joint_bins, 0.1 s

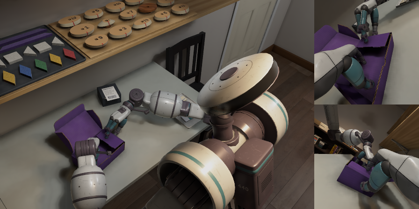R joints 55 30 -42 87 114 -64 -77, 648 23 869, -6 63 -78, -8 77 63, 30, tips 22 22 153, 22 91 154, 9 54 89. L joints 36 34 -24 115 43 -73 -5, 623 153 823, 1 0 -100, -76 65 -1, 47, tips 23 -12 154, 21 -104 155, 9 -54 93. Torso joints 492. Base. Camera -151 662 2087, 45 -56 -69, -73 -67 7

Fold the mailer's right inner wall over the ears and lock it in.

130 128 126 129 125 129 131 48 128 129 128 128 127 128 128 128 128 128 128 128 128 128 128 128 120 128 129 128 128 128 128 128 128 128 128 128 128 128
